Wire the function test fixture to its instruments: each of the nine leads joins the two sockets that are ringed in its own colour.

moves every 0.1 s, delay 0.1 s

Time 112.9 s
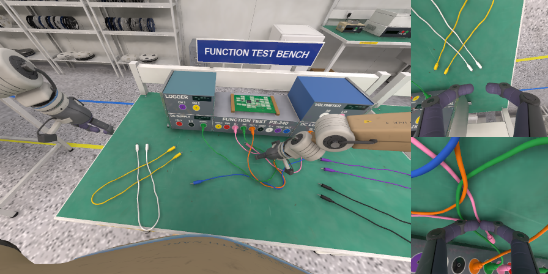C550 R565638332485589544405500468000t500491630i500507632e615542280 L417590324506596528402500520019t500518630i500483630e373515271

Rt500507495i500488492
Rt500514489i500478482
Rt500520485i500472474
hold
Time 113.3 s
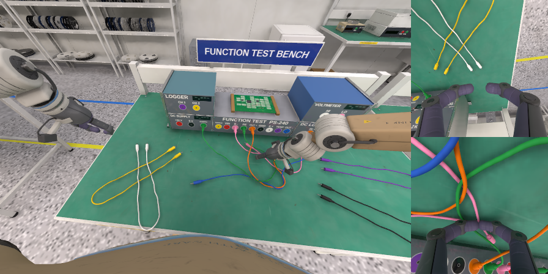C550 R565638332485589544405500468000t500492630i500505631e615542280 L417590324506596528402500520019t500518630i500483630e373515271

hold
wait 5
R500500498
R500498498
R500496494
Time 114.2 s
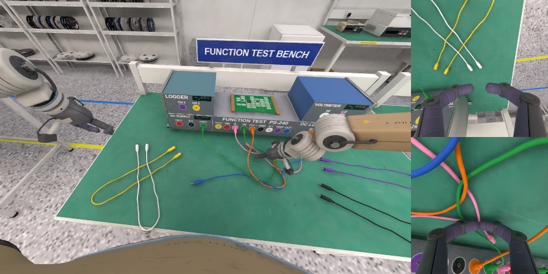C550 R565638332485589544405500468000t500493630i500505631e615542280 L417590324506596528402500520019t500518630i500483630e373515271

R499493488i500471474
R499489482t500519485
R498486478501503500500
R497486477500505500500
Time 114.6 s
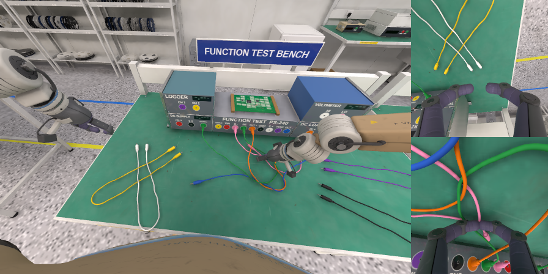C550 R565635328485589543405500468000t500493630i500505631e617540279 L417590324506596528402500520019t500518630i500483630e373515270

R496486477500505500500
R495485477500505500500
R494485477499506500500
R494484478499506500500e486483509
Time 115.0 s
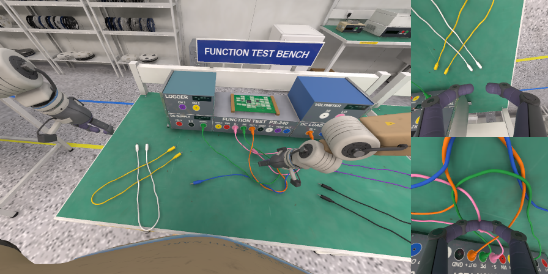C550 R563630319488588545403500475000t500493630i500505632e617537278 L417590324506596528402500520019t500518630i500483630e373515270

R494484478500506500500
R494484479500505500500
R494485481500503500500
R496488485500502500500
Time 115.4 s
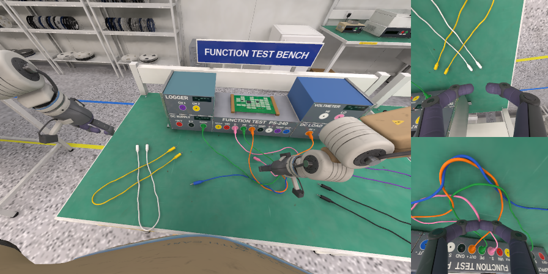C550 R560624310491589546402499483000t500493630i500505632e611531282 L417591324506596528402500520019t500518630i500483630e373515271

hold
hold
hold
hold
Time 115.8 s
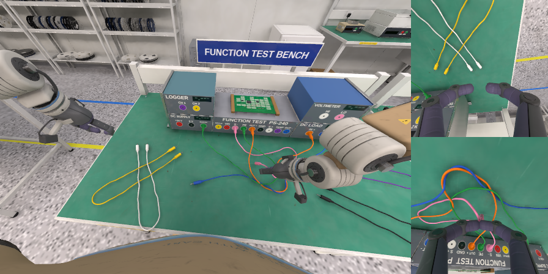C550 R559621307492588546401499484000t500493630i500505632e608527283 L417591324506596528402500520019t500518630i500483630e373515271

hold
R500499498
hold
hold
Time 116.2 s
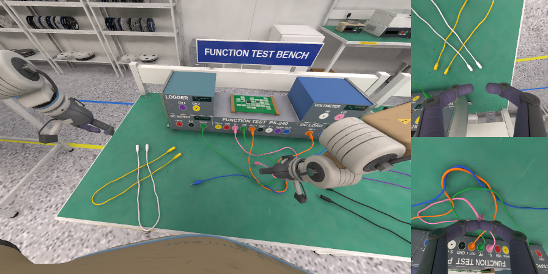C550 R559621306492589546401499484000t500493630i500505632e608527283 L417591324506596528402500520019t500518630i500483630e373515271

hold
R499491497500499500500
R498484495500497499500
R497484494499490499500
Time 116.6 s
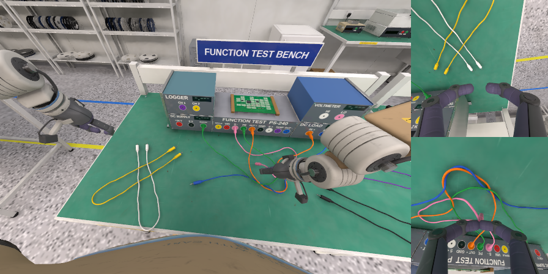C550 R559619306492589546401500483000t500493630i500505632e608526283 L417591324506596528402500520019t500518630i500483630e373515271

R497489495498482500500
R496493496499477500500
R495495495500475500500
R492496494500474501500
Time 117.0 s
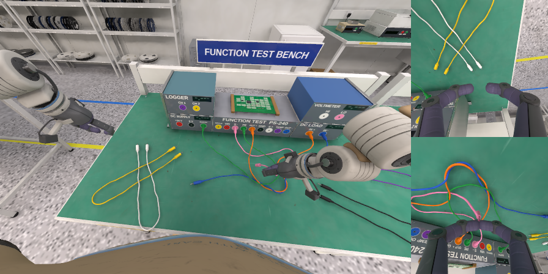C550 R557615304482589541409500458000t500493630i500505632e616525277 L417590324506596528402500520019t500518630i500483630e373515271

R492496494500475501500e520508483
R490496493501481501500
R488496492501488501500
R482498489501493501500
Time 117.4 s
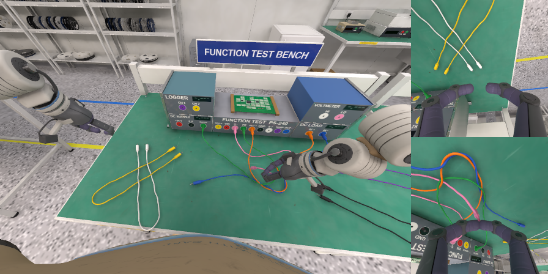C550 R552614302469589534426500433000t500493630i500505632e623528271 L417591325506596528402500520019t500518630i500483630e373515271

R477500486500494500500
R473502484499489499500
R472503483499483498500
R470503481499478498500
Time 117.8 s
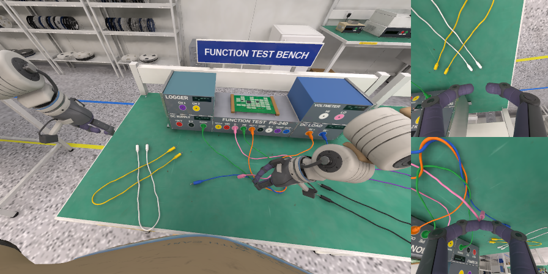C550 R543615296466589529436500423000t500493630i500505632e617528277 L417591325506596528402500520019t500518630i500483630e373515271

R468504480499476499500e475503517
R470510482499476500500e479509515
R475517483499476501500
R489526489500476501500
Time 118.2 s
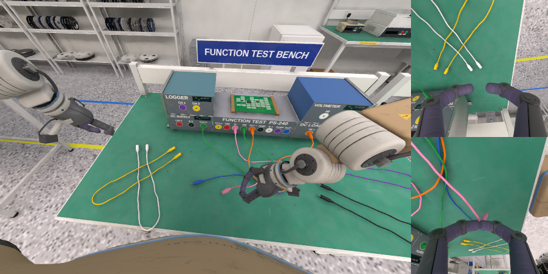C550 R529619289460590514466500406000t500493630i500505632e607530284 L417591324506596528402500520019t500518630i500483630e373515271

R503532496500476502500
R510534500500477503500
R512530501501481503500
R509523500501488502500
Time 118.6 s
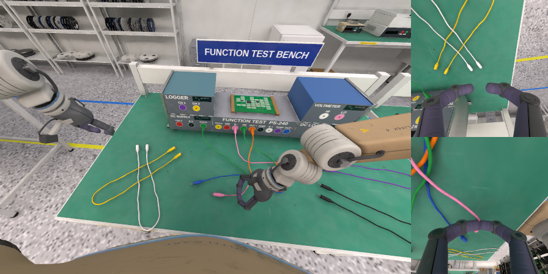C550 R530632287455589500498499400000t500493630i500505632e609543284 L417590324506596528402500520019t500518630i500483630e373515271

R507516499501493501500
R504508499
hold
hold
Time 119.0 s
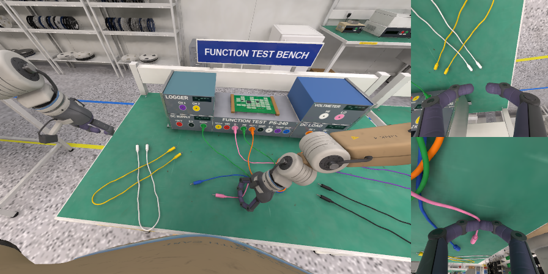C550 R532638287454589496507500400000t500493630i500505632e612548283 L417591324506596528402500520019t500518630i500483630e373515271

hold
R502500499t500516488i500474478
R503500498500500500500t500499500i500493496
Rt500478508i500522507
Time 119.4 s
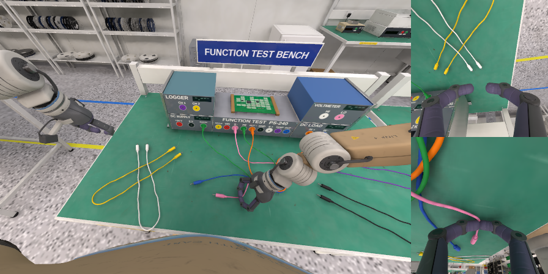C550 R532638287454589496507500400000t500493630i500505632e612548283 L417591324506596528402500520019t500518630i500483630e373515271

R502500498t500469509i500534508
Rt500469509i500539508
Rt500470505i500536505
Rt500476503i500530503
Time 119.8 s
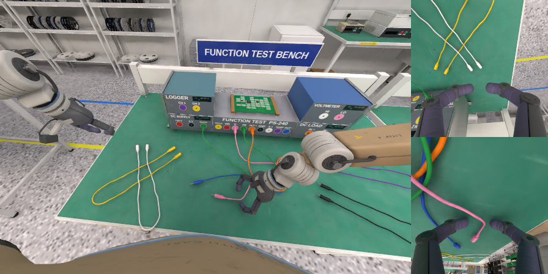C550 R532637287453588497507500400042t500470636i500529637e612548283 L417591325506596528402500520019t500518630i500483630e373515271

Rt500480501i500525502
Rt500488500
Rt500495499i500515502
Rt500501499i500512503
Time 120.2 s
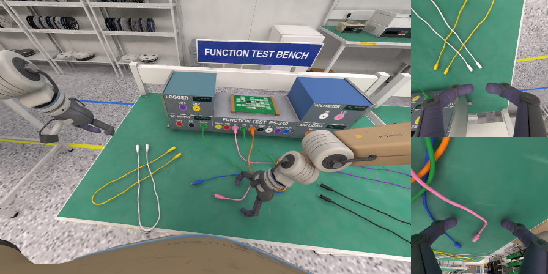C550 R532637287453588496507500400076t500453636i500546638e613547282 L417591325506596528402500520019t500518630i500483630e373515271

Rt500505499i500510503
Rt500506500i500508504
Rt500507500i500507504
Rt500506501i500506505
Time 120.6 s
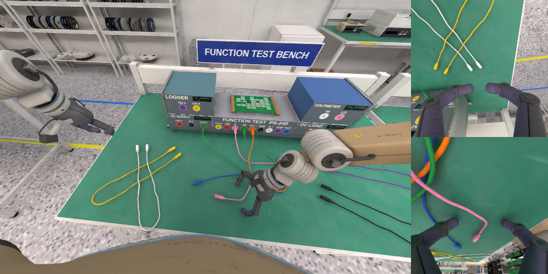C550 R532637287453588495507498400072t500457635i500546638e612547282 L417591324506596528402500520019t500518630i500483630e373515271

Rt500505502i500505505
Ri500504505
Rt500502502i500503504
R501505496t500502503i500502504
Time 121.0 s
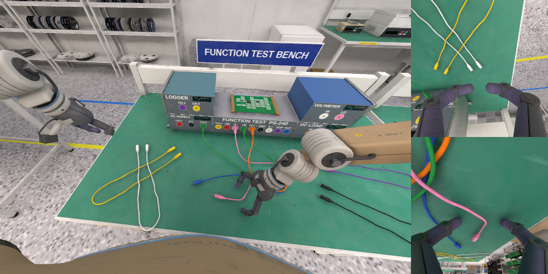C550 R532636287454588495507498400066t500461637i500545640e612547283 L417591325506596528402500520019t500518630i500483630e373515271

R501501496i500501504
R500496497t500501502i500500503
R500489497501500500500i500500502
R500481498t500499500i500499500e500486500
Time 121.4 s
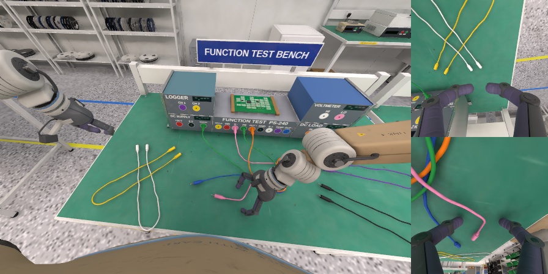C550 R532635286454589495508498400065t500463640i500544643e612546282 L417591324506596528402500520019t500518630i500483630e373515271

R500477499t500498499i500496497e501481500
R500475499i500496497
R500477499t500499500i500497497
R501484499
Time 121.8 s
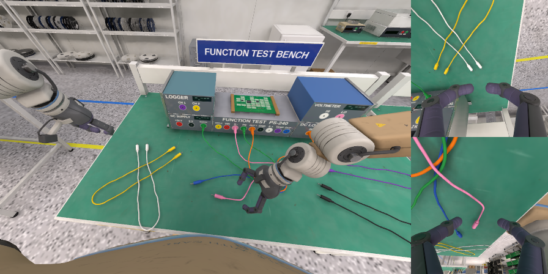C550 R532626287454589496507499400062t500461639i500540641e613539282 L417590324506596528402500520019t500518630i500483630e373515271

hold
hold
hold
R496491499t500506495i500488491
